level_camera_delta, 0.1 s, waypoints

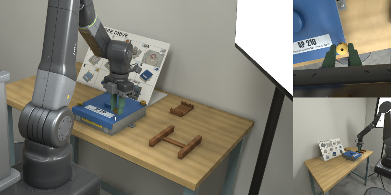R -53 617 1253, 0 100 1, 74 0 -67, 26. Base. Camera 716, 4 41 91, 100 -9 0

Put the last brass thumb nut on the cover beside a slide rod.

R497505499500493500474 B500499500
